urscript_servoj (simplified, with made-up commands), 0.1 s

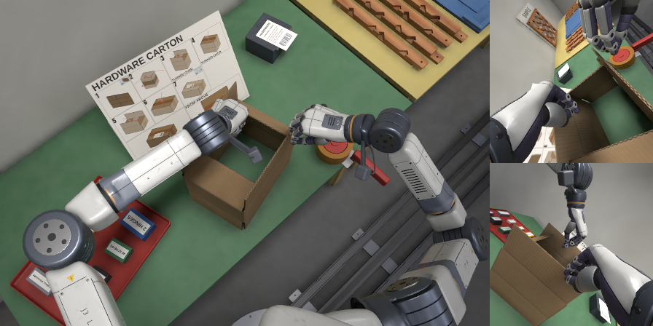R joints 13 47 4 121 81 -67 -20, 496 -237 1103, 28 31 -91, 61 68 42, 0, tips 15 41 124, 22 51 125, 4 50 125, -13 51 121, -28 53 109. L joints 93 12 -94 87 70 -56 28, 583 -105 1089, 11 8 -99, -61 79 0, 0, tips 14 -56 118, 24 -48 124, 3 -48 124, -13 -51 121, -27 -53 110. Torso joints 780. Base. Camera 141 43 2030, 35 -14 -93, -39 -92 0
right: servoj([0.2271, 0.8268, 0.0619, 2.1190, 1.4093, -1.1703, -0.3544])
right: rq_move(255)
right: set_thumb([0.015, 0.041, 0.124])
right: set_index([0.022, 0.051, 0.125])
right: set_middle([0.004, 0.050, 0.125])
right: set_ring([-0.013, 0.051, 0.121])
right: set_little([-0.028, 0.053, 0.109])
left: servoj([1.6283, 0.2033, -1.6381, 1.5116, 1.2163, -0.9821, 0.4831])
left: rq_move(255)
left: set_thumb([0.014, -0.056, 0.118])
left: set_index([0.024, -0.048, 0.124])
left: set_middle([0.003, -0.048, 0.124])
left: set_ring([-0.013, -0.051, 0.121])
left: set_little([-0.027, -0.053, 0.110])
set_torso([0.780])
set_base([0.000, 0.000, 0.0000])

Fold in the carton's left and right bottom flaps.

right: servoj([0.1588, 0.7892, 0.0634, 2.1245, 1.3701, -1.1285, -0.3893])
right: set_thumb([0.015, 0.045, 0.123])
right: set_index([0.021, 0.049, 0.124])
right: set_middle([0.004, 0.048, 0.124])
right: set_ring([-0.013, 0.052, 0.121])
left: servoj([1.6274, 0.1987, -1.6398, 1.5060, 1.2170, -0.9833, 0.4808])
left: set_thumb([0.013, -0.044, 0.122])
left: set_index([0.023, -0.052, 0.125])
left: set_middle([0.003, -0.050, 0.125])
left: set_little([-0.027, -0.054, 0.110])
set_base([0.000, 0.000, 0.0001])
